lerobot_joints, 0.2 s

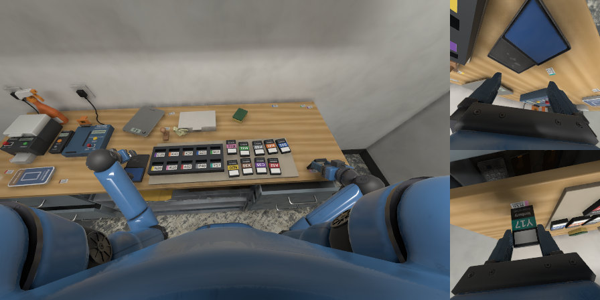R joints 59 -4 128 39 -96 -46, 393 -462 70, 72 2 -70, -3 100 0, 51. L joints 31 3 127 0 -96 0, 465 450 76, 48 29 -82, -52 85 0, 94. Torso joints 578. Base. Camera 99 -3 690, 54 -3 -84, -6 -100 0
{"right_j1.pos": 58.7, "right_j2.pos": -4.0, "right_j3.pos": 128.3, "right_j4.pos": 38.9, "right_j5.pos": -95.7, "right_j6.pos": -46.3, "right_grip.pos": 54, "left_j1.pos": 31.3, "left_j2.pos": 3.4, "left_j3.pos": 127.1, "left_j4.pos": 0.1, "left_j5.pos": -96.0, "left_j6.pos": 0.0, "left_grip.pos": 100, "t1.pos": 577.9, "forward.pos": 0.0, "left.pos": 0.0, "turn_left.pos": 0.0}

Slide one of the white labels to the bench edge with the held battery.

{"right_j1.pos": 60.5, "right_j2.pos": -4.8, "right_j3.pos": 128.9, "right_j4.pos": 39.1, "right_j5.pos": -97.3, "right_j6.pos": -47.6, "right_grip.pos": 47, "left_j1.pos": 31.2, "left_j2.pos": 3.4, "left_j3.pos": 127.1, "left_j4.pos": 0.0, "left_j5.pos": -96.0, "left_j6.pos": 0.1, "left_grip.pos": 100, "t1.pos": 577.7, "forward.pos": -0.1, "left.pos": -0.1, "turn_left.pos": 0.0}
